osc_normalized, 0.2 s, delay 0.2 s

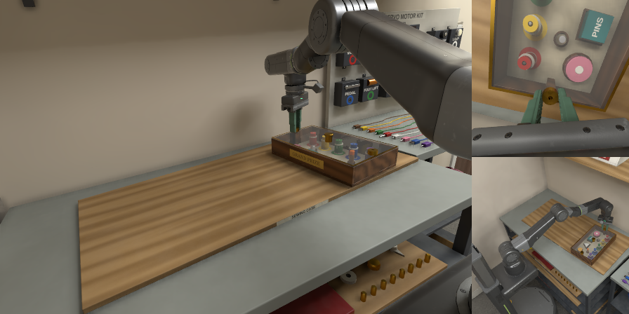R 794 -231 91, 0 0 -100, -41 91 0, 24. Base. Camera 27 353 381, 85 -37 -38, -44 -90 -9

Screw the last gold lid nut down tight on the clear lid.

[0.000, 0.000, 0.000, 0.000, 0.000, -0.036, 0.29, 0.000, 0.000, 0.000]
